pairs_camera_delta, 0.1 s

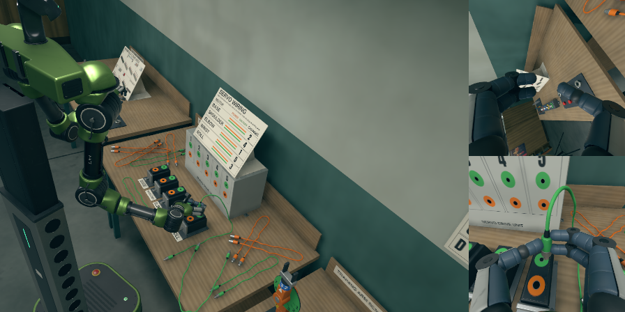R -158 232 1682, 66 -4 75, 69 43 -58, 7, tips 0 -13 127, 12 12 130, -12 11 129. L -652 -340 2073, 23 -6 97, -30 94 13, 30, tips 0 24 130, 12 -22 130, -12 -22 130. Base. Camera 1359, 11 -80 -59

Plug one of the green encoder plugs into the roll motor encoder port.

R: position x=+2 y=+3 z=+25 rotation rx=+7.6 ry=+6.5 rz=-8.2 grip=-7 thumb thumb_x=+0 thumb_y=+16 thumb_z=-10 index index_x=+0 index_y=-17 index_z=-10 middle middle_x=+0 middle_y=-14 middle_z=-9 | L: position x=+0 y=+0 z=+0 thumb thumb_x=+0 thumb_y=+0 thumb_z=-1 index index_x=+0 index_y=+0 index_z=+0 middle middle_x=+0 middle_y=+0 middle_z=+0 | base forward=+0 left=+0 turn_left=+0.0
